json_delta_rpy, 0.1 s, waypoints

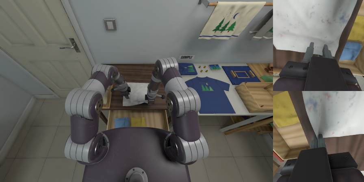R 422 -111 805, -1 0 -100, 100 -1 -1, 5. L 481 76 824, 2 -19 -98, -100 0 -2, 31. Base. Head 0 57. Camera 13 0 1633, 54 0 -84, 0 -100 0

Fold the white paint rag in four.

{"right": {"position": {"x": 0.1, "y": 0.0, "z": -0.2}, "rotation": {"roll": 0.1, "pitch": -0.7, "yaw": 0.0}, "grip": 0.00}, "left": {"position": {"x": -40.0, "y": 14.9, "z": -5.0}, "rotation": {"roll": -1.0, "pitch": 0.6, "yaw": 0.0}}, "base": {"forward": -0.1, "left": 0.0, "turn_left": 0.0}, "head": {"pan": 1.0, "tilt": 0.0}}
